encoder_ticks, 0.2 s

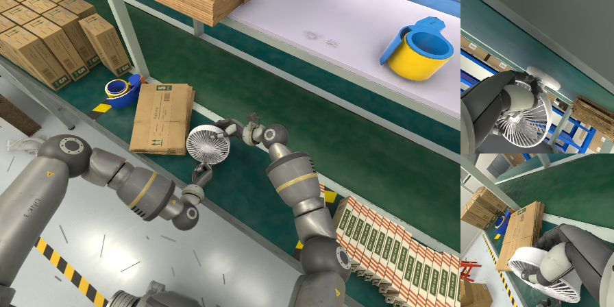R joints 89 22 -62 66 -71 51 -140, 748 46 145, -43 85 -30, 86 30 -41, 35, tips 14 13 104, 18 60 105, 3 60 105, -10 60 102, -23 58 92. L joints 106 20 -125 107 -6 -94 16, 675 83 57, 76 65 0, -59 70 40, 0, tips 28 -65 79, 23 -95 101, 4 -34 54, -8 -32 50, -19 -31 46. Torso joints 148. Camera 396 -92 710, 46 10 -88, 30 -95 5
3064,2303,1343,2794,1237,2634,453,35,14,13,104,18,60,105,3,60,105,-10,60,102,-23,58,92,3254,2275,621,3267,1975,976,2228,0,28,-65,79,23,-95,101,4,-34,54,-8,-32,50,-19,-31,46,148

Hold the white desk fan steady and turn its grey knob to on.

3063,2302,1344,2786,1240,2642,447,20,14,50,91,17,43,100,3,52,102,-10,55,102,-23,57,92,3254,2284,617,3271,1971,975,2228,0,28,-66,80,24,-90,102,4,-34,53,-8,-32,50,-19,-31,45,147
